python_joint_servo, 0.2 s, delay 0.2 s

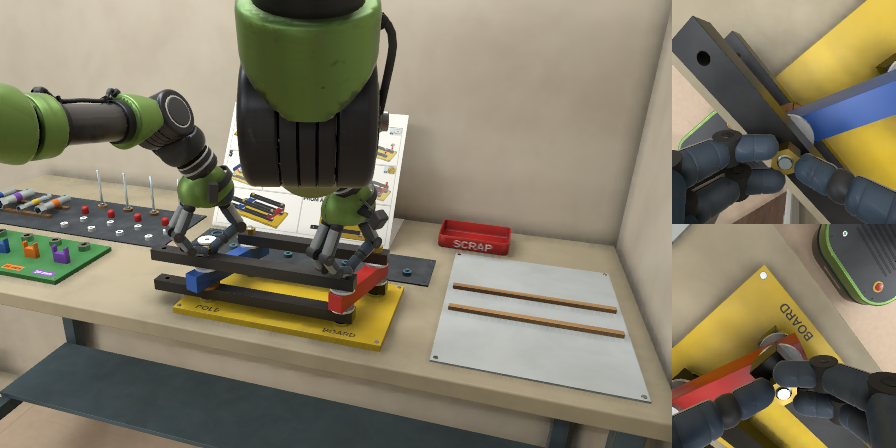R joints -18 12 70 -32 -63 -117, 548 -116 96, -7 3 -100, -82 57 7, 5, tips 0 -15 127, 12 2 129, -12 13 130. L joints -8 10 72 25 -56 134, 547 125 95, -7 5 -100, 71 -70 -9, 7, tips 0 15 128, 12 -12 130, -12 -6 130. Torso joints 833. Base. Camera -201 -324 496, 89 26 -38, 29 -96 2
right.servo_j([-0.314, 0.204, 1.220, -0.559, -1.091, -2.050])
right.gripper.move(0.005)
right.move_thumb(0.000, -0.015, 0.127)
right.move_index(0.012, 0.002, 0.129)
right.move_middle(-0.012, 0.013, 0.130)
left.servo_j([-0.133, 0.172, 1.261, 0.442, -0.975, 2.339])
left.gripper.move(0.007)
left.move_thumb(0.000, 0.015, 0.128)
left.move_index(0.012, -0.012, 0.130)
left.move_middle(-0.012, -0.006, 0.130)
torso.move(0.833)
base.move(0.000, 0.000, 0.000)

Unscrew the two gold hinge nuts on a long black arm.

right.servo_j([-0.273, 0.155, 1.287, -0.340, -0.892, -2.545])
right.gripper.move(0.000)
right.move_thumb(0.000, -0.013, 0.126)
right.move_index(0.012, 0.001, 0.128)
right.move_middle(-0.012, 0.010, 0.129)
left.servo_j([-0.182, 0.138, 1.306, 0.138, -0.826, 2.908])
left.gripper.move(0.000)
left.move_thumb(0.000, 0.013, 0.127)
left.move_index(0.012, -0.010, 0.129)
left.move_middle(-0.012, -0.004, 0.129)
